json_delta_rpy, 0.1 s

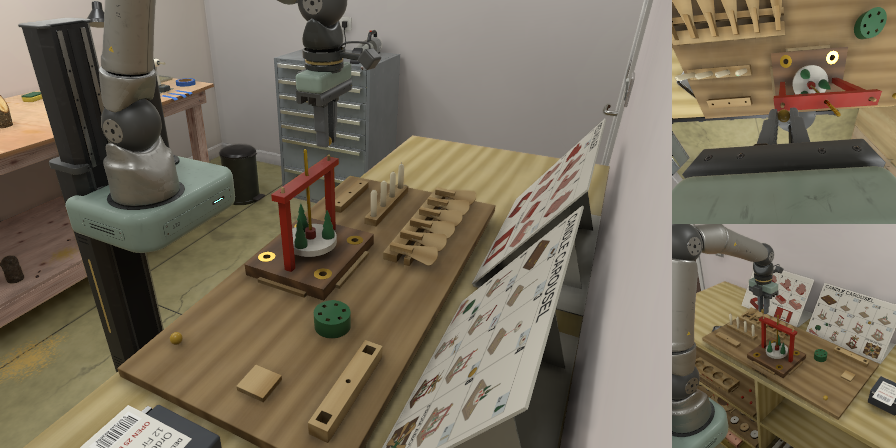R 479 51 1089, -1 3 -100, 1 -100 -3, 17. Base. Camera 903 -687 1381, -42 77 -48, 88 48 -1

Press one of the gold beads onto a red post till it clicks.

{"arm": {"position": {"x": -0.1, "y": 0.3, "z": -2.0}, "grip": 0.00}}
